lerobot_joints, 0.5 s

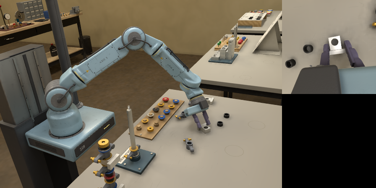R joints -46 56 -16 86 -57 42 100, 637 275 33, 52 -38 -76, -58 -82 0, 36. Torso joints 541. Base. Camera 911 -698 666, -47 77 -43, 87 49 -9
{"j1.pos": -45.6, "j2.pos": 55.8, "j3.pos": -15.6, "j4.pos": 85.8, "j5.pos": -57.4, "j6.pos": 42.1, "j7.pos": 100.0, "grip.pos": 50, "t1.pos": 541.1, "forward.pos": 0.0, "left.pos": 0.0, "turn_left.pos": 0.0}

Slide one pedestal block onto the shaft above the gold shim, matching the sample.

{"j1.pos": -44.9, "j2.pos": 57.1, "j3.pos": -15.9, "j4.pos": 85.4, "j5.pos": -57.5, "j6.pos": 40.6, "j7.pos": 100.9, "grip.pos": 50, "t1.pos": 541.2, "forward.pos": 0.0, "left.pos": 0.0, "turn_left.pos": 0.0}
